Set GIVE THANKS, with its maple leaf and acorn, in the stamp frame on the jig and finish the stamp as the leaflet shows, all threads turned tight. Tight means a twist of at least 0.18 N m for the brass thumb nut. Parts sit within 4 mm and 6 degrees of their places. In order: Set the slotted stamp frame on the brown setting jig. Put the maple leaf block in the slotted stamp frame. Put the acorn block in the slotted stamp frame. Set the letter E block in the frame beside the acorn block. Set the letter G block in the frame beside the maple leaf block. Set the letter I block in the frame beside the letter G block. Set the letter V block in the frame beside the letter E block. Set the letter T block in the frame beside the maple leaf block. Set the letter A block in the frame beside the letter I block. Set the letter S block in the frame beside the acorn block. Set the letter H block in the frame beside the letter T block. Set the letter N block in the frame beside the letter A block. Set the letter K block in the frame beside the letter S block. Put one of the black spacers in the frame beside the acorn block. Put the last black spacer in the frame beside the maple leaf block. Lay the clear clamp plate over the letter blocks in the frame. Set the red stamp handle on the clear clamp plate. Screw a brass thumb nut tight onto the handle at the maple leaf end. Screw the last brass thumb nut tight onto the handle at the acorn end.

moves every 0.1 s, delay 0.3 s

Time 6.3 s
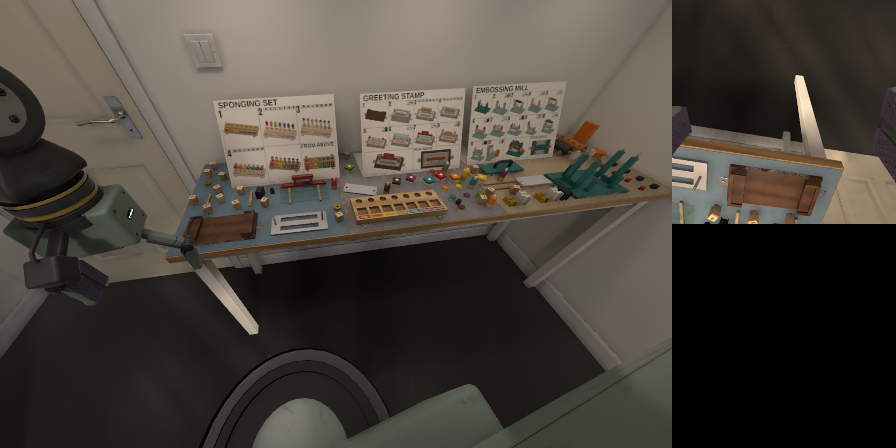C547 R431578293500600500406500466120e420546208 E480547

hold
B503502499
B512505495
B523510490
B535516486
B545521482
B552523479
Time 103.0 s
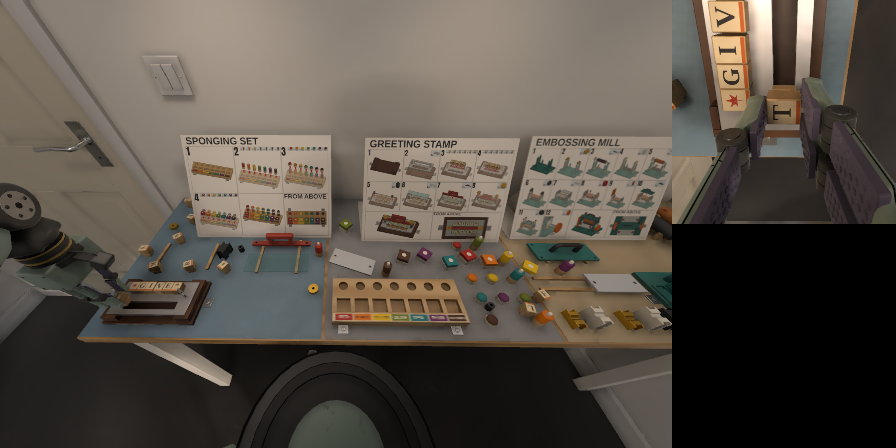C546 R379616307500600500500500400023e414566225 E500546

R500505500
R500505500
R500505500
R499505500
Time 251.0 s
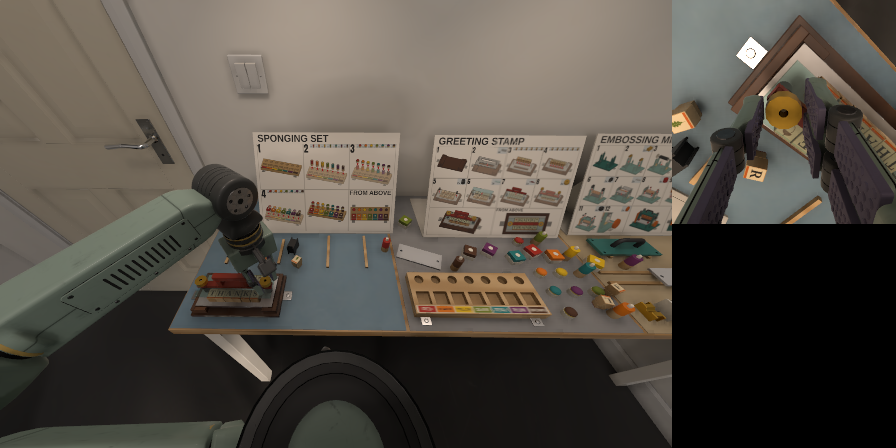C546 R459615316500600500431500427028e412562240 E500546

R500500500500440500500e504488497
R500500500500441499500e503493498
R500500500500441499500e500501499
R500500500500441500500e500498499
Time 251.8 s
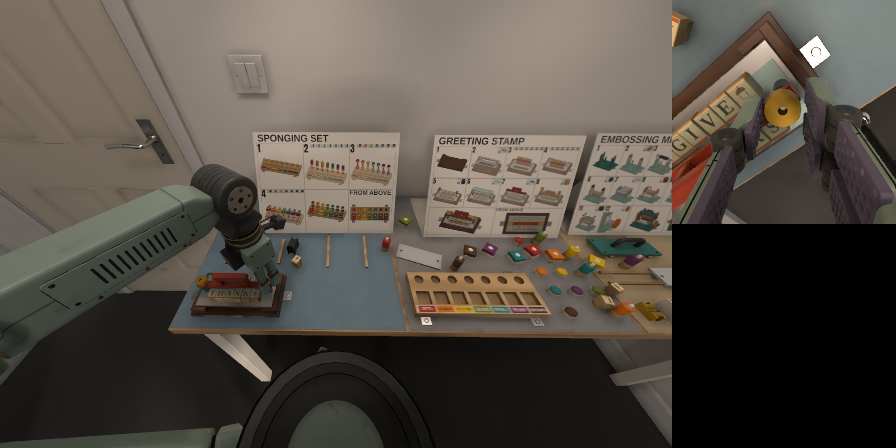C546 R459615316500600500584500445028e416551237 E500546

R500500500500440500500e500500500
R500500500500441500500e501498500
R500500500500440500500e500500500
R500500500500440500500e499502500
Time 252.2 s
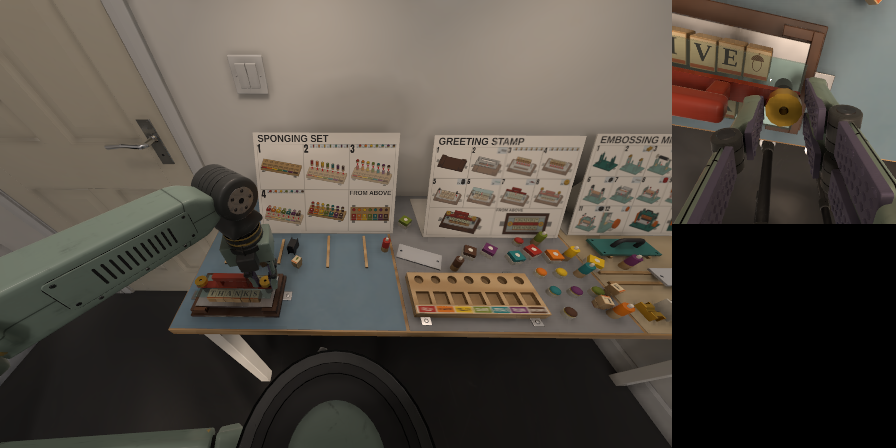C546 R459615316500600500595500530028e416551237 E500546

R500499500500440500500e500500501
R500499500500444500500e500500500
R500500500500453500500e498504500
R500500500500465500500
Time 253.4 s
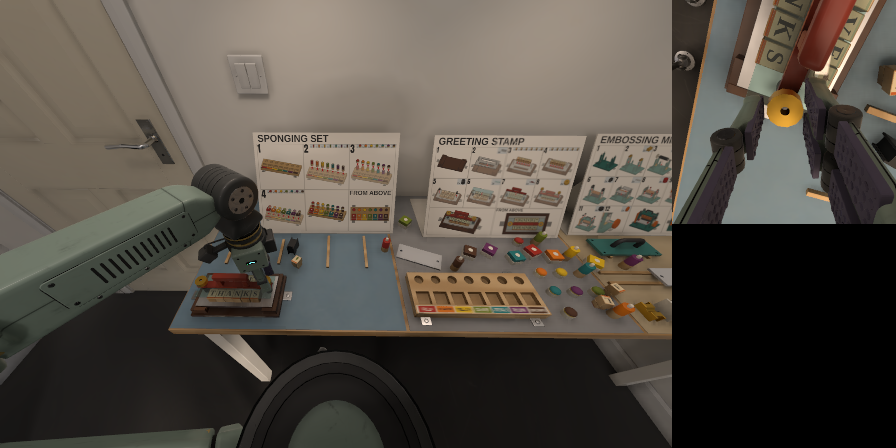C546 R459615316500600500465500594028e416550237 E500546

hold
R500500500500502500500
R500500500500512500500
R500500500500525500500
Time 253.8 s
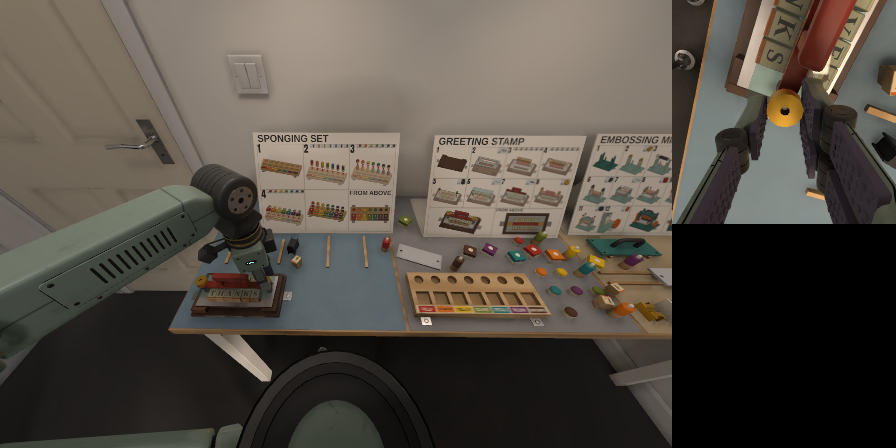C546 R459615316500600500465500594023e416550237 E500546

R500500500500541500500
R500500500500553500500e492525505
R500500500500558500500
R500500500500559500500
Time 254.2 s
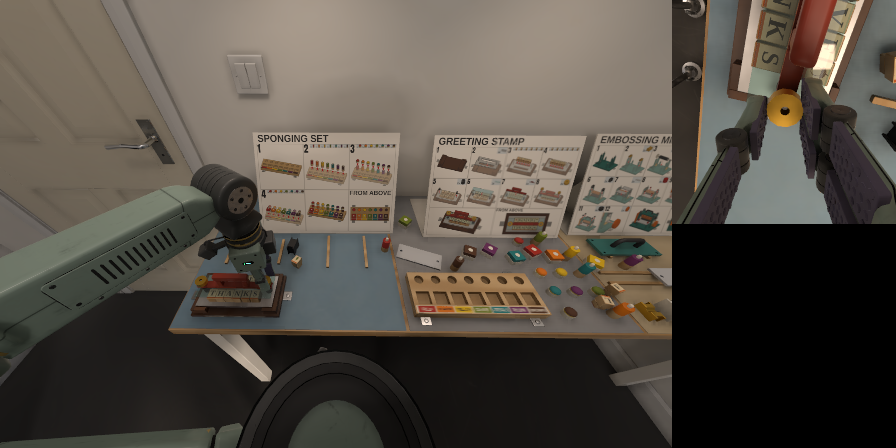C546 R459615316500600500483500599023e415552237 E500546

R500500500500560500500
R501500500500560500500
R501500500500559500500e497510501
R501500500500559500500e499504501
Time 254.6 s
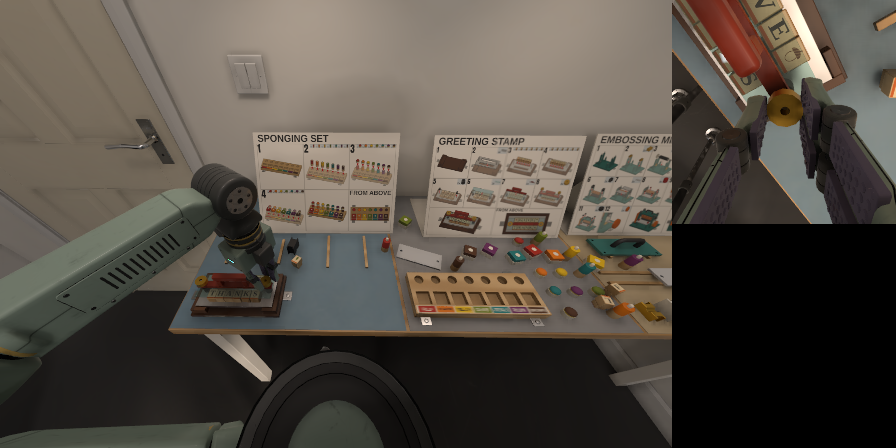C546 R459615316500600500560500580023e412562240 E500546

R500500499500559500500e500501499
R500500499500559500500e500499498
R500500499500560500500e500502501
R500500499500560500500e500498498
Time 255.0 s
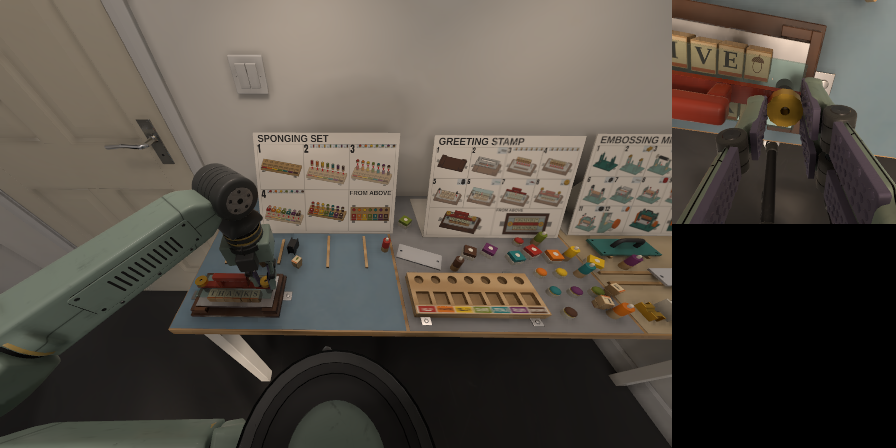C546 R459615317500600500600500505023e411567241 E500546

R500500499500559500500
R500500499500560500500e501496499
R500501499500559500500e501497500
R500501499500560501500e500501501
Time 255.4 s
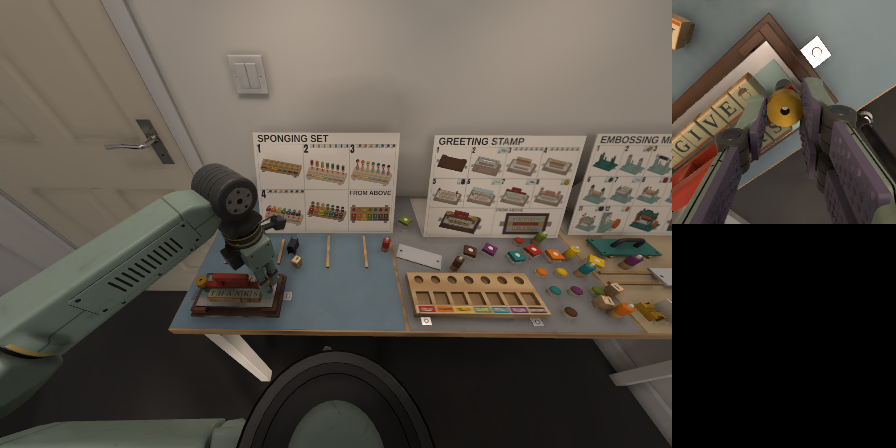C546 R459615317500600500569500427023e411568241 E500546

R500500499500559501500e500500500
R500501499500559500500e500503500
R499500499500560500500e501497498
R499500499500560500500e500502500
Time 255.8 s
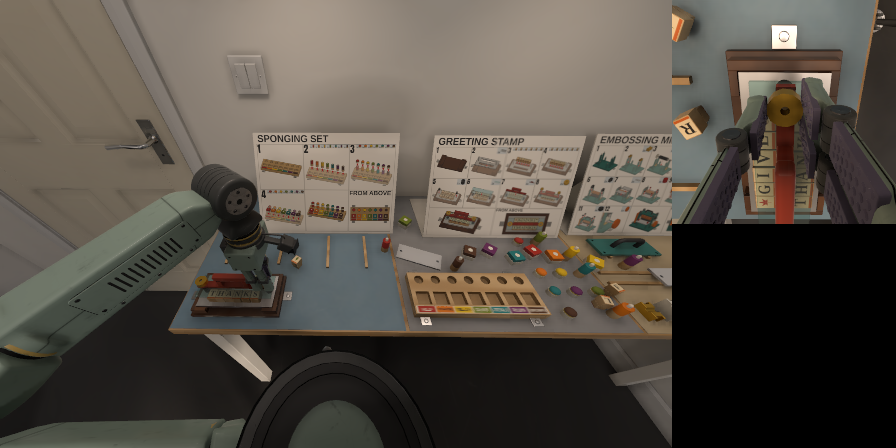C546 R459615317500600500488500401023e411568241 E500546

R499500499500559500500e500497497
R500500499500558500500e500499499
R500500499500548500500
R500500499500535500500
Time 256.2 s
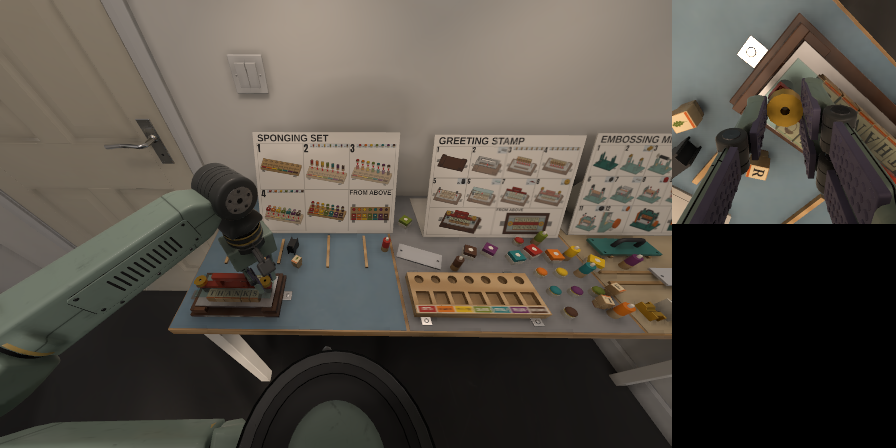C546 R459615317500600500417500445023e411568241 E500546

R500500499500519500500
hold
hold
R500500500500499500510
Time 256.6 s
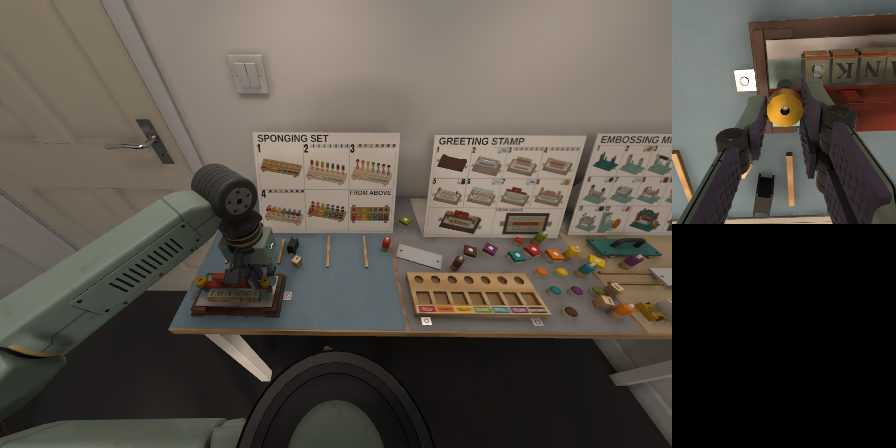C546 R459615316500600500401500511023e411570242 E500546

R500500500500499500505
hold
hold
R500500500500498500500
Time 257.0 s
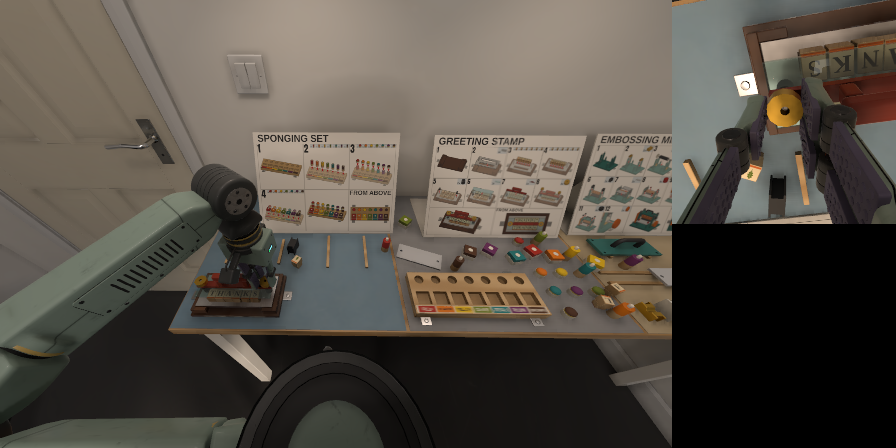C546 R459615317500600500402500517023e411571242 E500546

R500500500500488500500
R500500500500475500500
R499500500500459500500e503482494
R500500500500447500500
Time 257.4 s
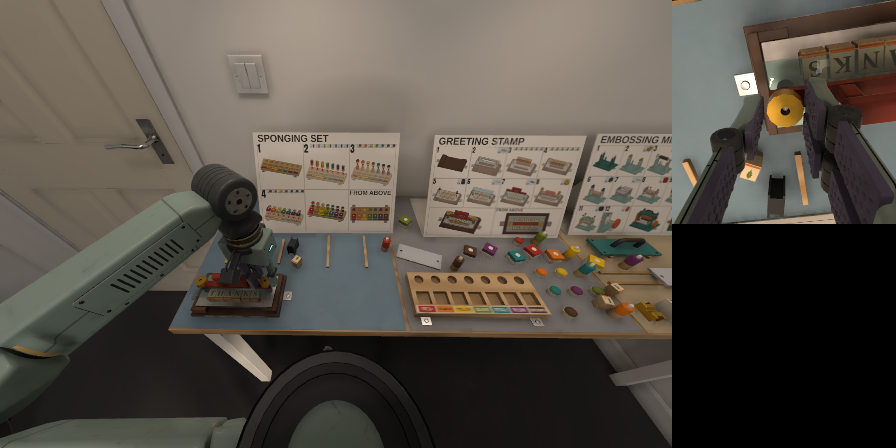C546 R459615317500600500401500516028e411571242 E500546

R500500499500442500500
R500500500500440500500
R500500500500441499500
R500500500500441499500e508474494
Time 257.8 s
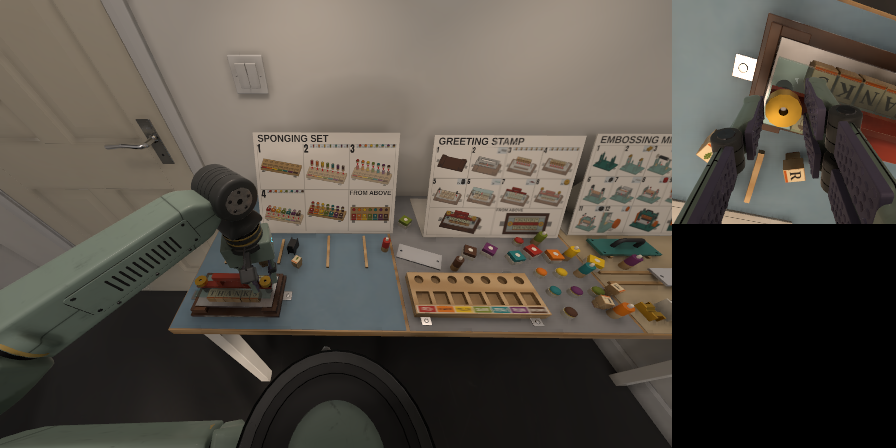C546 R459615317500600500407500462028e412564240 E500546

R500500500500442500500
R500499500500441500500e504488498
R500499500500441500500e500499498
R499500500500440500500e498505499
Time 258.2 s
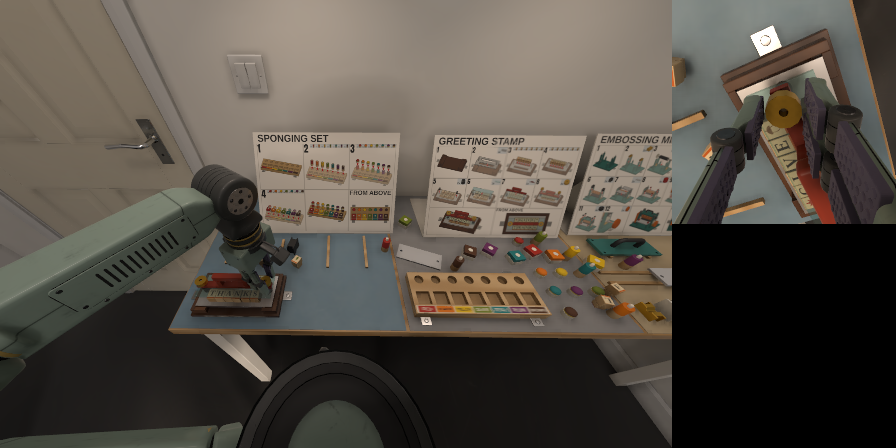C546 R459615316500600500470500405028e414554238 E500546

R499500500500440500500e501498499
R500500500500440500500e499501499
R500500500500441500500e501497499
R501500500500440500500e499501499
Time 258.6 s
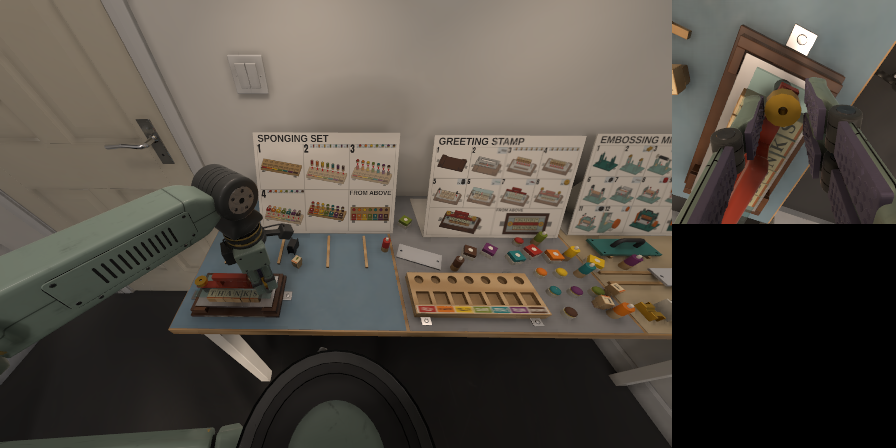C546 R459615316500600500553500415028e416551237 E500546

R500500500500441500500e499502500
R500500500500440500500e499502500
R500500500500441500500e500500499
R500500500500441500500e500499499
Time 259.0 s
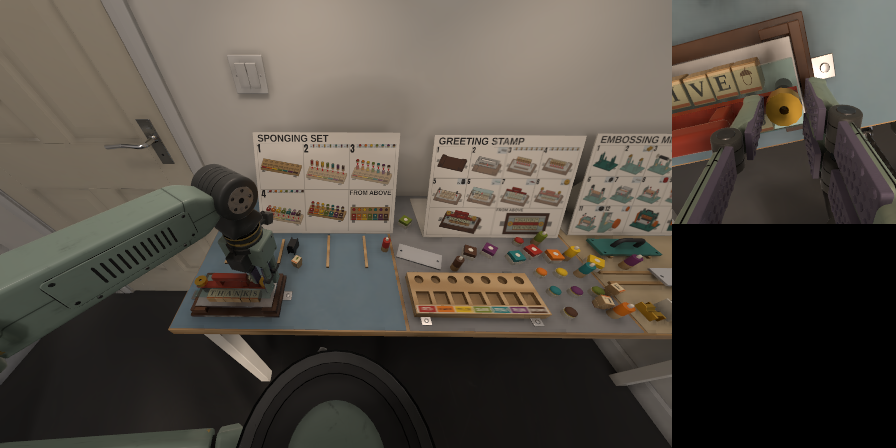C546 R459615316500600500599500486028e416550237 E500546

R500500500500441500500e500498499
R500500500500441500500e501498500
R501500500500440500500e499503501
R500500500500443500500e499502500
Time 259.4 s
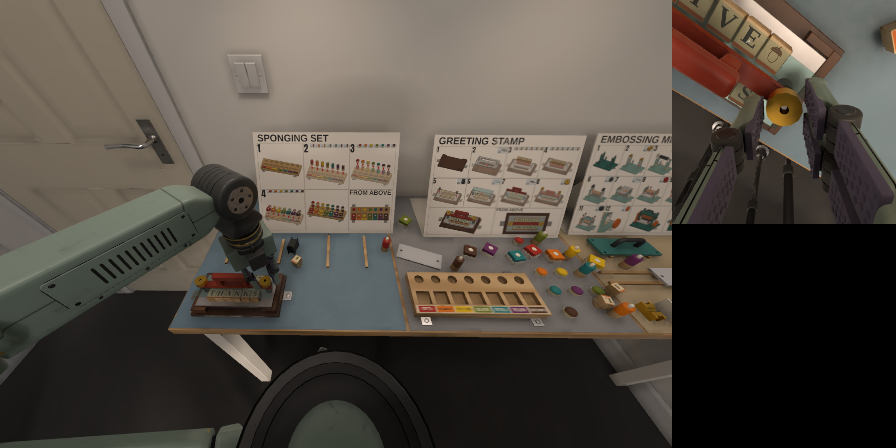C546 R459615316500600500574500567028e416551237 E500546

R500500500500452500500
R500500500500465500500
R500500500500481500500
hold
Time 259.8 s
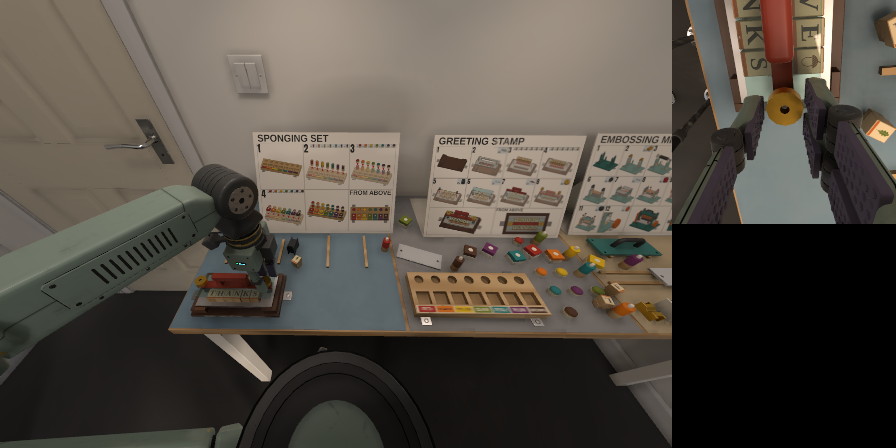C546 R459615316500600500498500600028e416551237 E500546

hold
hold
R501500500500500500486
hold
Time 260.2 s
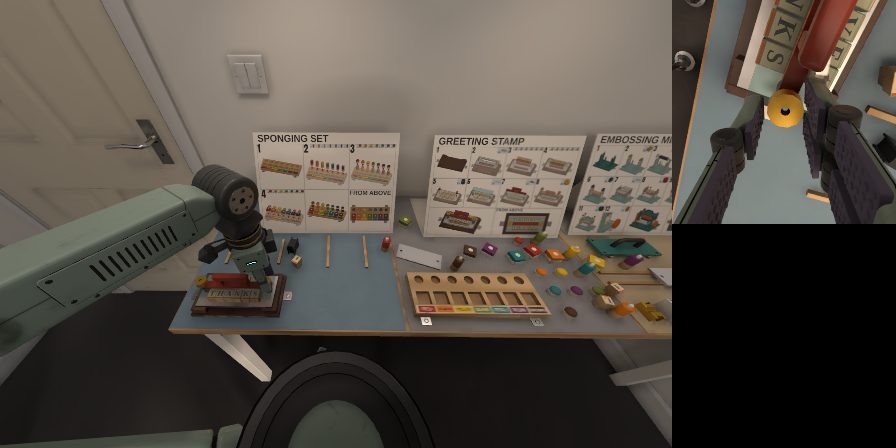C546 R459615316500600500465500594028e417547237 E500546

R500500500
hold
hold
hold
hold
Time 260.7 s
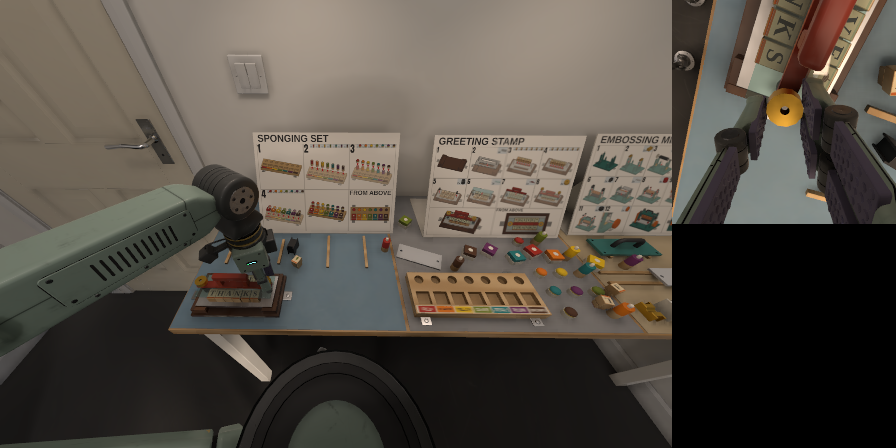C546 R459615316500600500465500594024e417547237 E500546

hold
R500500500500507500500
R500500500500518500500
R500500500500533500500
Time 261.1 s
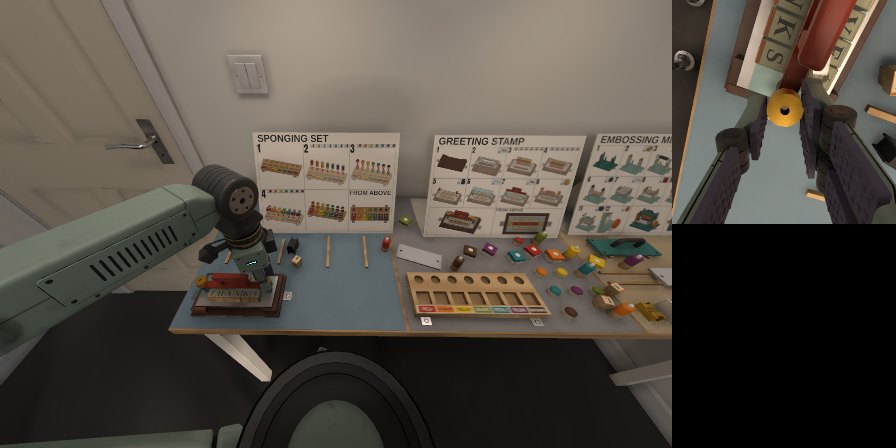C546 R459615316500600500465500594023e417547237 E500546

R500500500500548500500
R500500500500556500500e491527504
R500500500500559500500
R500500500500560500500
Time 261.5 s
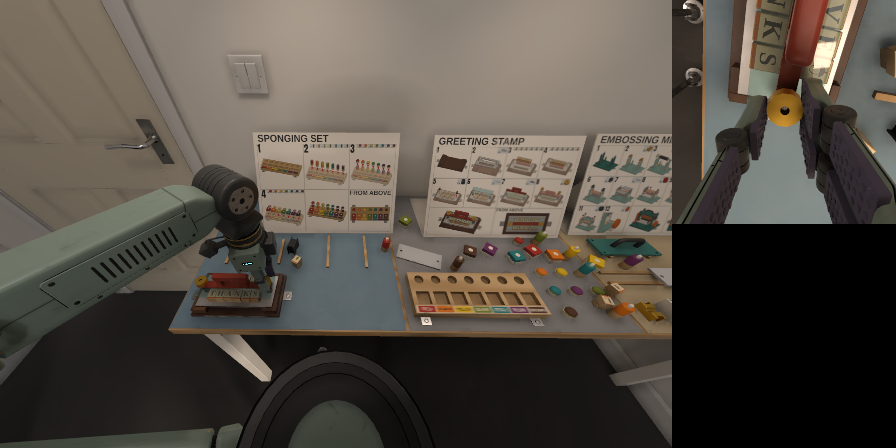C546 R459615316500600500490500600023e416550237 E500546

R500500500500559500500
R501500500500559500500
R501500500500559500500
R501500500500559500500e499505502
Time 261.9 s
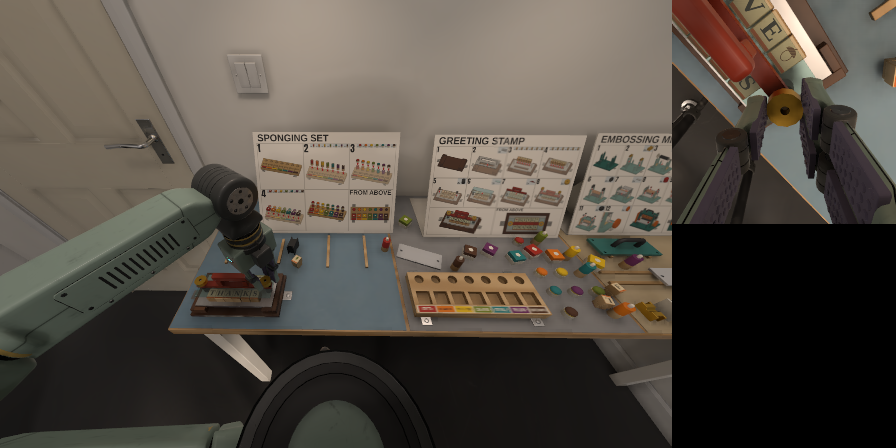C546 R459615316500600500568500573023e413561239 E500546

R500500500500559500500
R500500499500560500500e501497499
R500500499499559500500e500498500
R500500499500558500500e501498500
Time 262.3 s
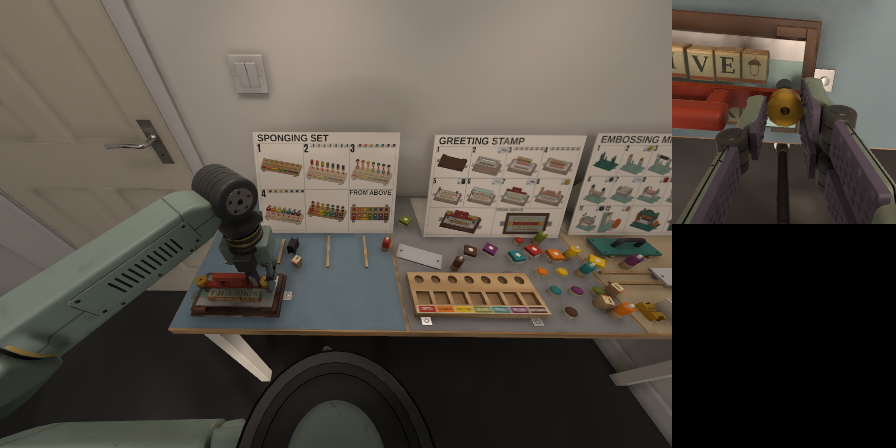C546 R459615316500600500600500506023e411568241 E500546

R500500499500560500500e501499501
R500500499500559501500
R500500499500560501500e501498502
R500500499500560501500e501499502
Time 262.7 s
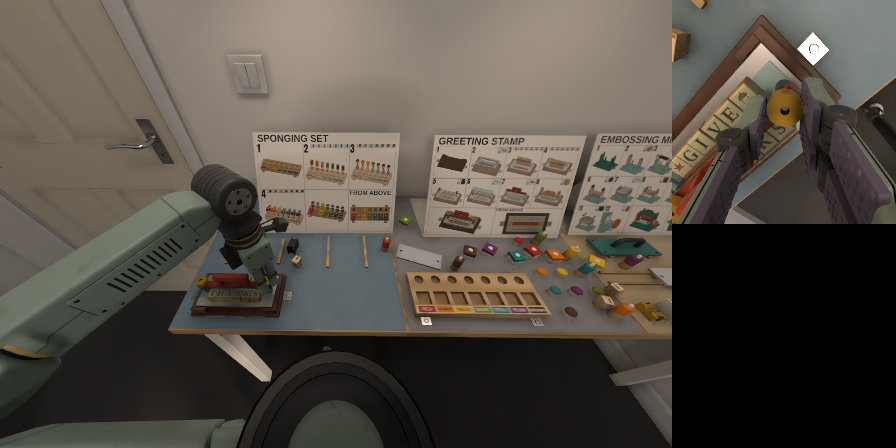C546 R459615317500600500560500420023e411568241 E500546

R500500499500560500500e501496499
R500500499500560500500e501498500
R500501499500559500500e500500499
R500501499500560501500e500498499
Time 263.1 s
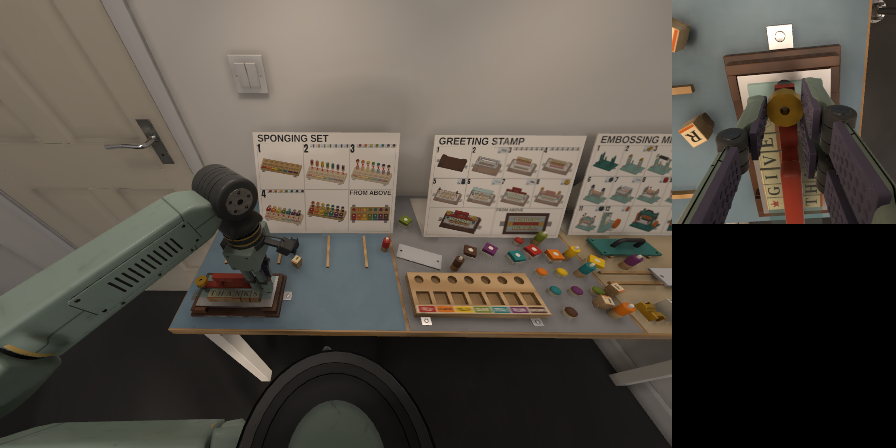C546 R459615317500600501479501402023e411568241 E500546

R500500499500559501500
R499500499500554500500
R499500499499542500500
R499500499499526500500
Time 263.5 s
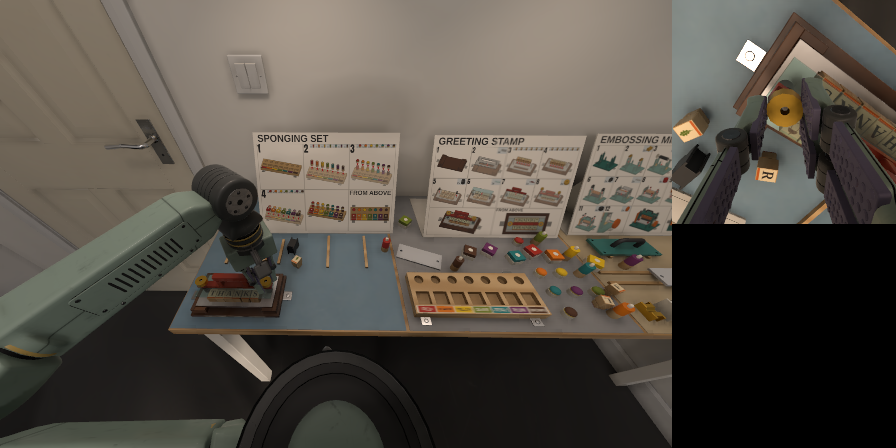C546 R459616317500600500412500453023e411568241 E500546

R500500499500512500500
hold
hold
R499500499500499500510
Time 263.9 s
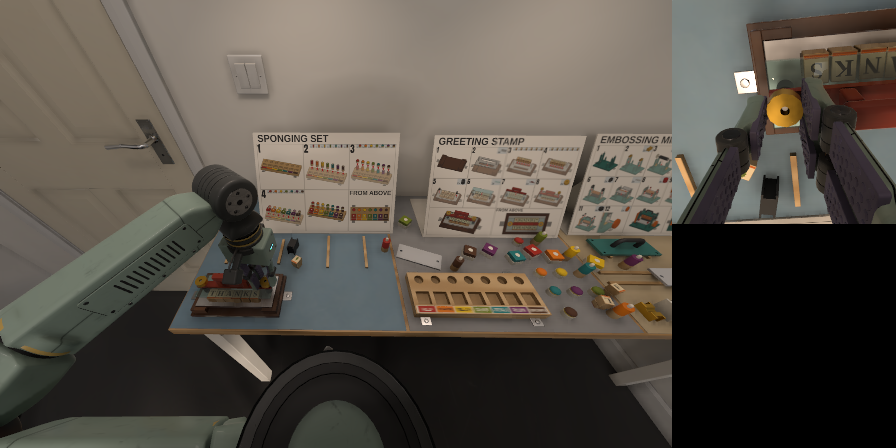C546 R459616317500600500401500513023e410573243 E500546

R499500499500499500505
hold
R500500500
R501500500500498500500
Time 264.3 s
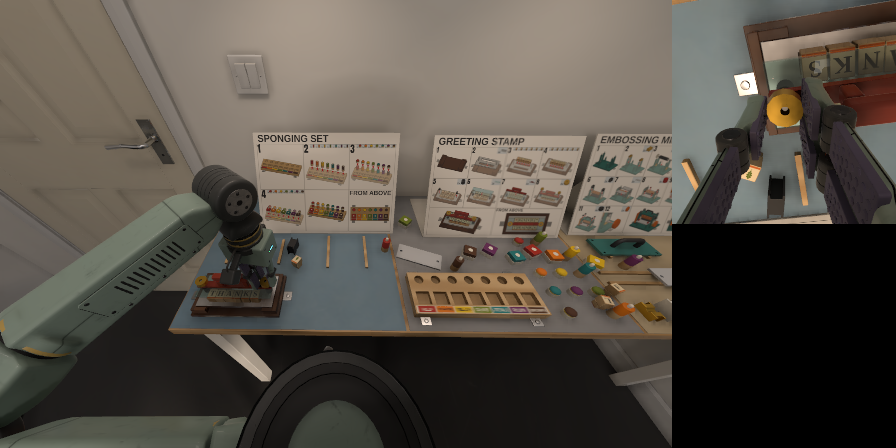C546 R459616317500600500401500516023e410574242 E500546

R500500500500488500500
R500500500499475500500e501487497
R500500500499459500500
R500500500500447500500
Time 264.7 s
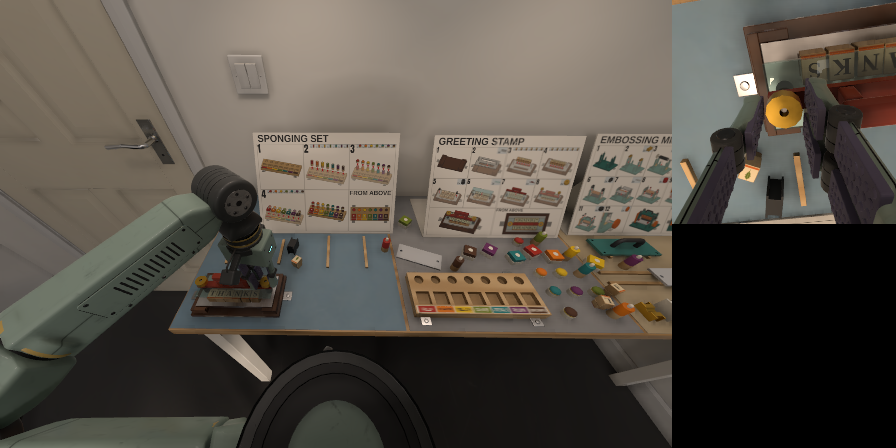C546 R459616316500600500401500515028e410573242 E500546

R500500500500441500500
R500500500500442500500
R500500500500441500500
R500500500500441500500
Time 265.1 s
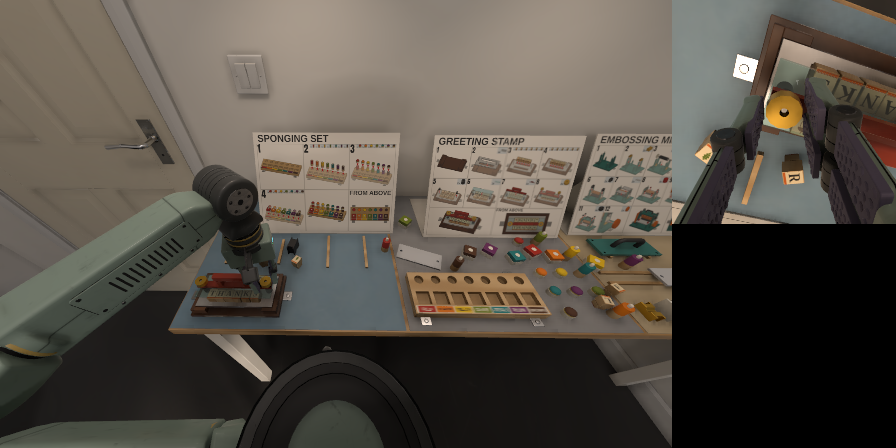C546 R459616316500600500408500460028e411567241 E500546

R500499500500440500500e508472493
R499499500501440500500
R500500500501440500500e504488496
R500500500500442499500e501497498
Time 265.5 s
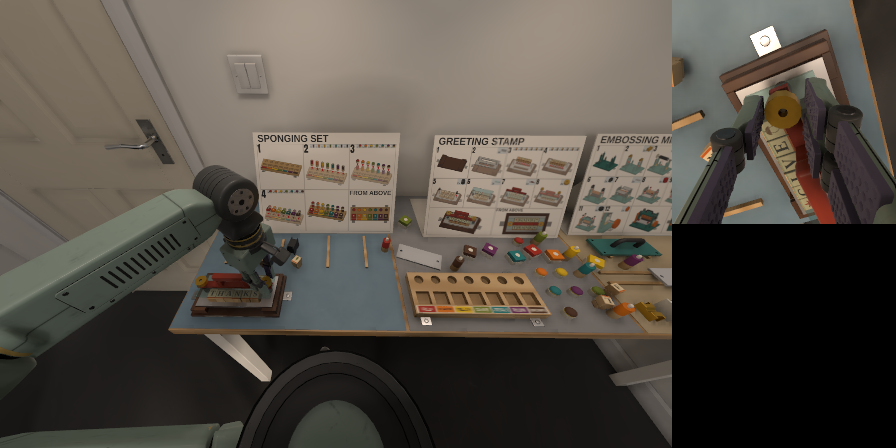C546 R459616316500600500470500404028e413558239 E500546

R500500500500441499500e499504500
R500500500500441500500e501498499
R500500500500441500500e500502502
R500500500500441500500e501497500
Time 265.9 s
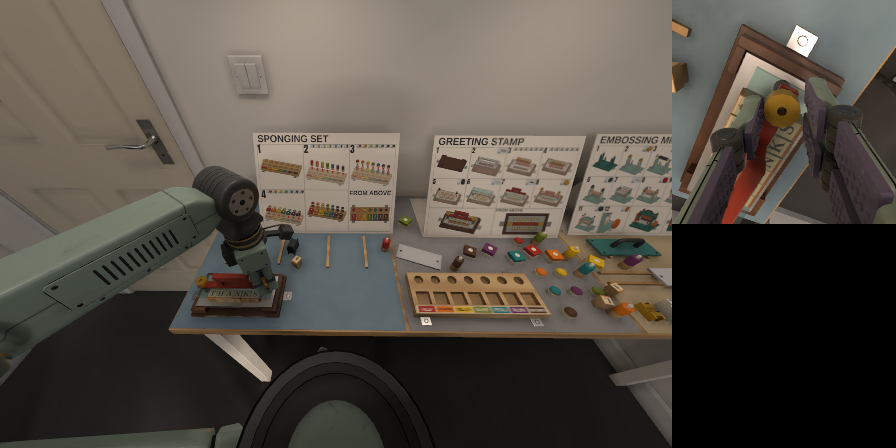C546 R459616316500600500555500416028e416551237 E500546

R500500500500441500500e499502500
R500500500500440500500e501497499
R500500500500440500500e499502499
R500500500500440500500e500501500
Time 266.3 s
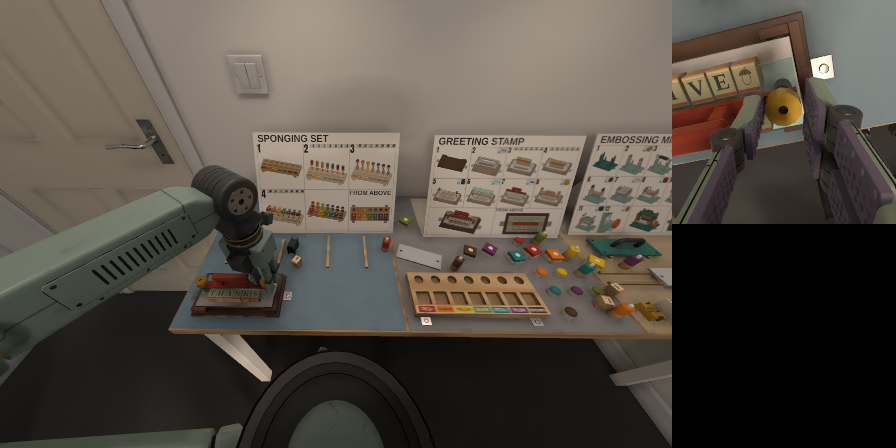C546 R459616316500600500599500487028e416551237 E500546

R500500500500440500500e499503501
R500500500500440500500e500499500
R500500500500440500500e500499500
R500500500500443500500e502495500
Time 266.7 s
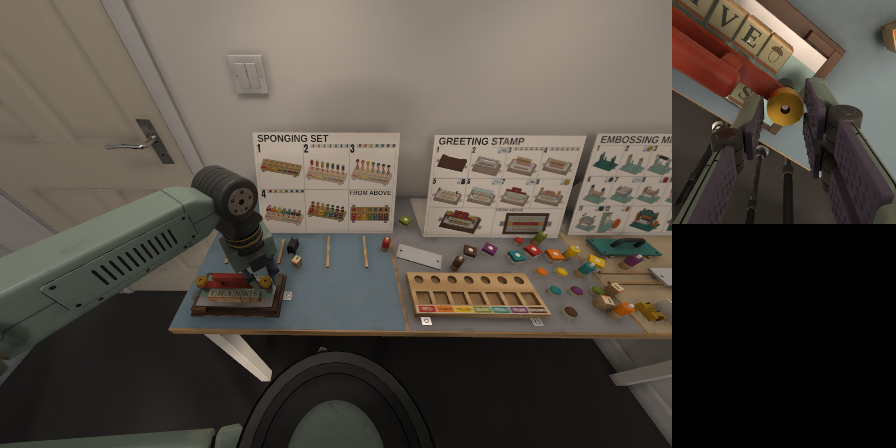C546 R459616316500600500574500568028e416551237 E500546

R500500500500452500500e499503501
R500500500500467500500e498505501
R500500500500482499500
hold
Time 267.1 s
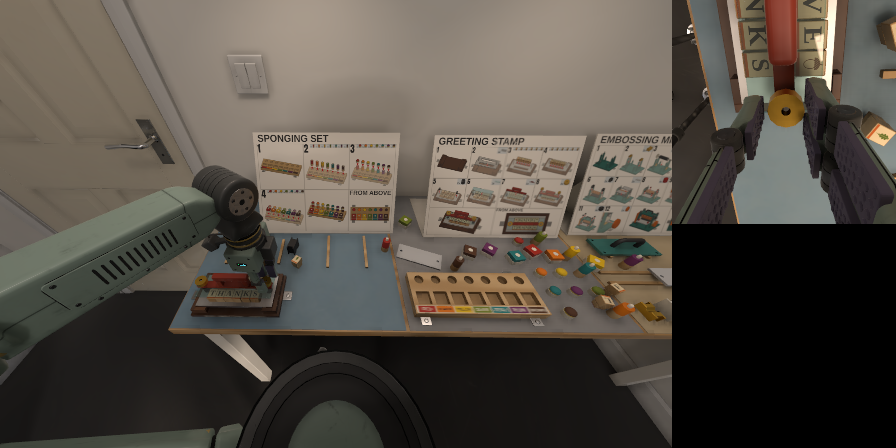C546 R459616316500600500495500600028e416550237 E500546

R500500500500499500500
hold
R500500500500500500486
R500500500
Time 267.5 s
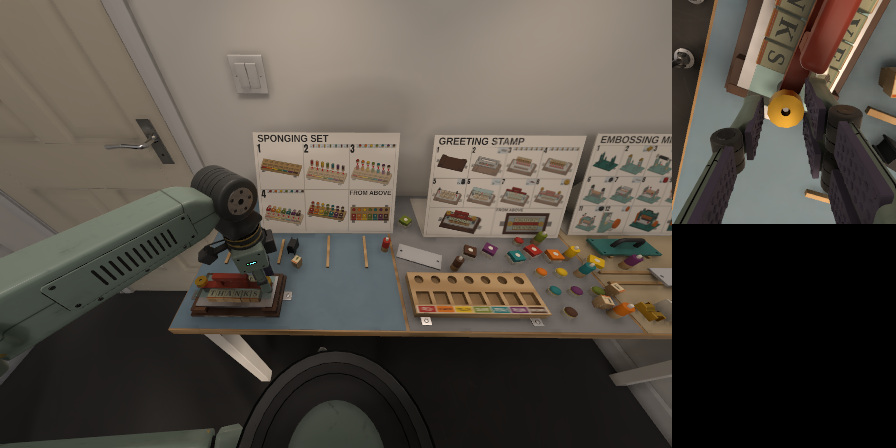C546 R459616316500600500464500593028e415551237 E500546

hold
hold
hold
hold
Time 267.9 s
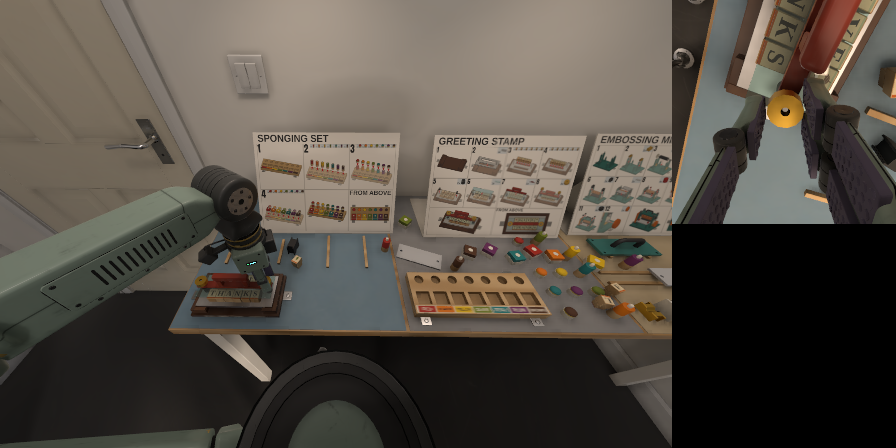C546 R459616316500600500464500593024e416551237 E500546

R501500499500503500500
R501500499500513500500
R501500499500525500500
R501500499500541500500
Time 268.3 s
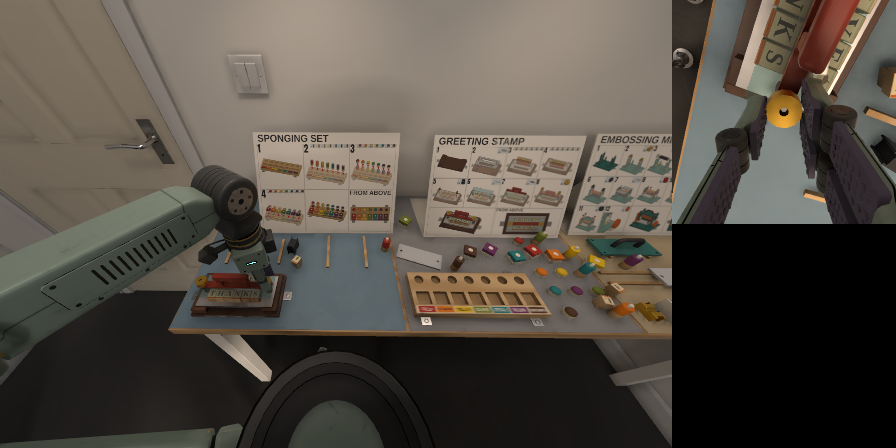C546 R459616316500600500464500593023e416551237 E500546

R501500499500554500500
R500500499500559500500
R500500499500560500500e494526507
R500500499500561500500
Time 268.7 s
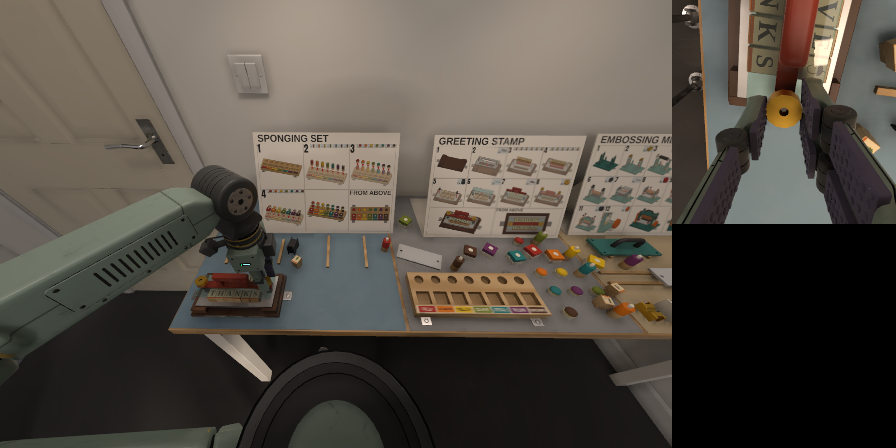C546 R459616316500600500498500600023e414555238 E500546

R500500499500560500500
R500500499500561500500e499509503
R500500499500561500500e500504502
R500500499500561500500e500501500
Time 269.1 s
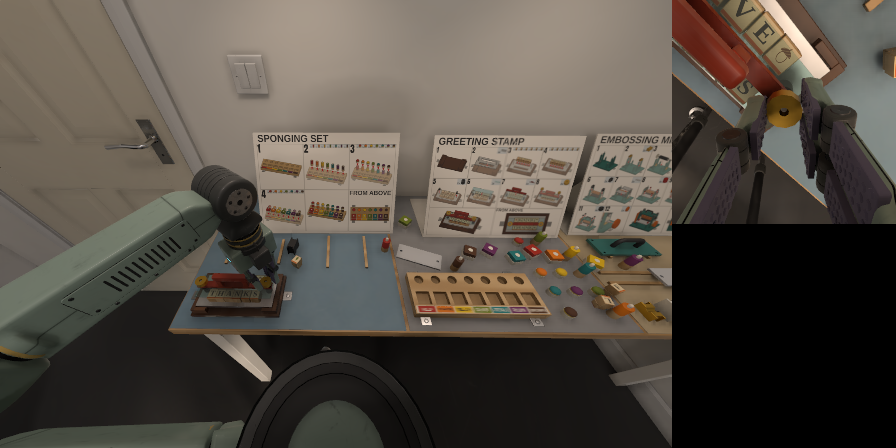C546 R459616316500600500574500567023e412565240 E500546

R500500499500560500500e500499499
R500500499500561500500
R500500499500561500500e501499501
R500500499500561500500e501499501
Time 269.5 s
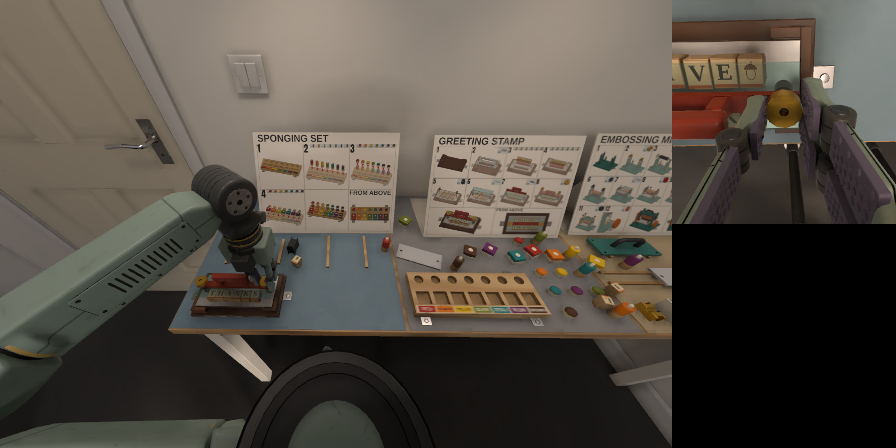C546 R459616317500600500599500486023e411568241 E500546

R500500499500559500500e500498498
R500500499500559500500e500499499
R500500499500560500500e500500500
R500500499500560500500e500498498
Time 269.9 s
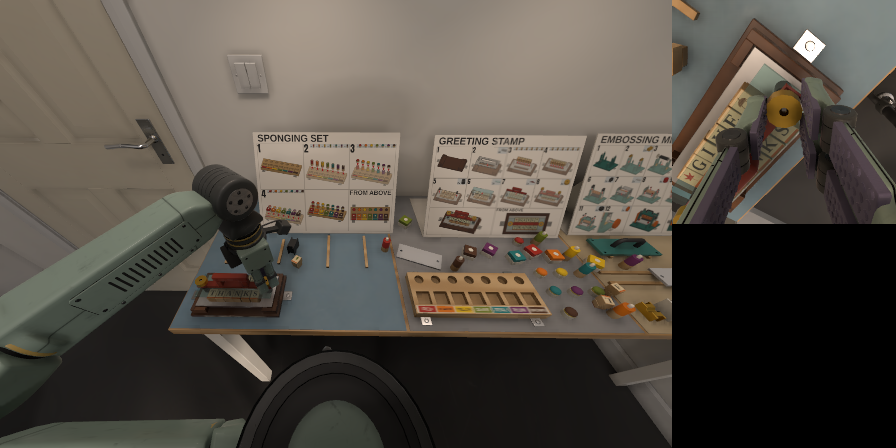C546 R459616317500600500551500414023e411568241 E500546

R500500500500560500500
R500500500500561500500e500500500
R500500500500560500500e500499500
R500500499501560500500e501498498
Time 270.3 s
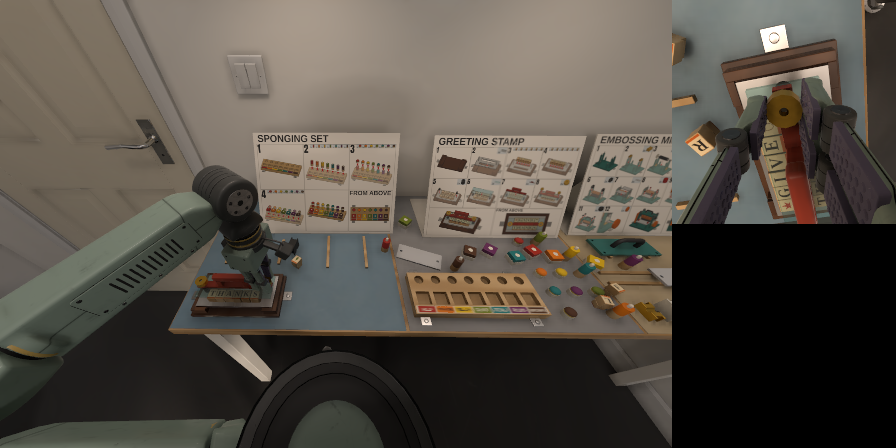C546 R459616316500600500468500405023e411568241 E500546

R500500499501558500500e501498498
R500500499500548500500
R500500500500535500500
R500500500500519500500
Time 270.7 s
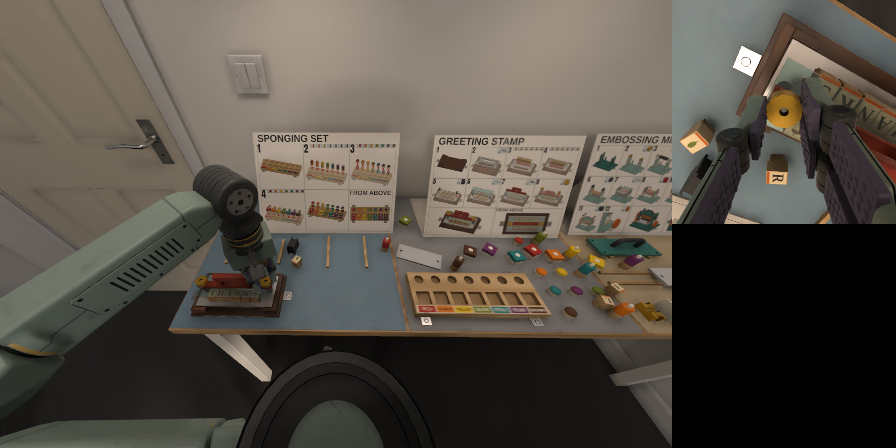C546 R459616316500600500407500464023e411568241 E500546

hold
hold
hold
R500500499500500500510
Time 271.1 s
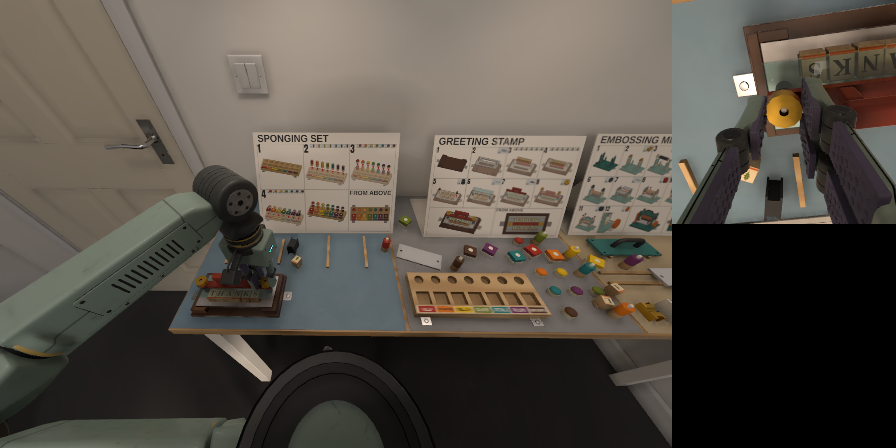C546 R459616316500600500401500516023e411570242 E500546

R500500499500500500505
hold
hold
R500500501500493500500
